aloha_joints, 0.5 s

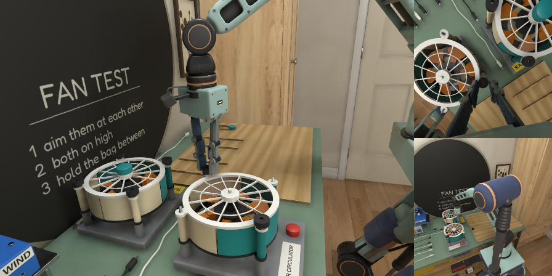R joints -20 36 5 87 -3 57 -43, 538 214 158, 0 0 -100, 93 -38 0, 26. Torso joints 354. Base. Camera 322 748 442, 35 -87 -36, -94 -35 -6
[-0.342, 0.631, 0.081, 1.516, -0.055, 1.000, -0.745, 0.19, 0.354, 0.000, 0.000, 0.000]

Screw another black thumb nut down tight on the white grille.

[-0.518, 0.636, -0.172, 1.515, 0.123, 1.002, 0.292, 0.00, 0.354, 0.000, 0.000, 0.000]
